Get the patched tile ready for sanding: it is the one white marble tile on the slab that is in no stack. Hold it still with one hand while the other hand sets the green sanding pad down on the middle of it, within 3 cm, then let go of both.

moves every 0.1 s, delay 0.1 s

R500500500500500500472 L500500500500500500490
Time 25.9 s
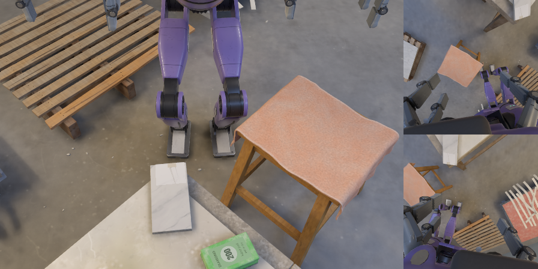C552 R442603389500600500400500497128e381581432 L553607397500600500400500497128e616585437

R504506499498500500500 L494505491499499500500
R511515496496499500500e499507496 L485512477497497499500
R517524493494499500500e499512492 L478518466495496499500
R520529492493499499500e499514491 L475521460494495499500
R521530492492499499500 L474522459493495499500
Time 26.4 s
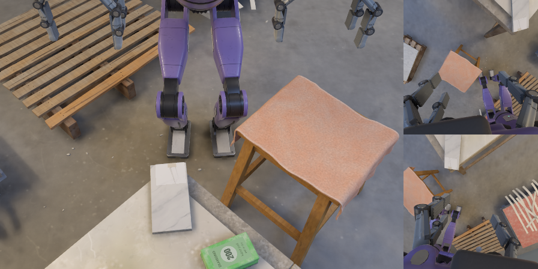C552 R447611387500600493400500496100e381584430 L546612386501600496400501492119e612585431

R522530492491499499500 L473522459493495499500
R522530492491499498500 L474523459493495499500
R521530492491498498500 L474523458492495499500e478503477
R521531491491498499500 L474524458492495499500e477503478
R521531491492499499500 L474523459493495499500e476505478
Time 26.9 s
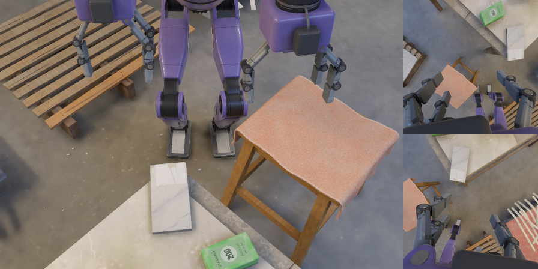C552 R459628383502597476400500494100e381588426 L532625364505599484402502483118e600586416

R521531491492499499500 L475524459493495499500
R520531491491499499500 L475525458492495499500
R519531490491499498500e508506489 L475525459492495499500
R518530490492498498500 L476525459493494499500
R517529490492498499500 L477525460493495499500
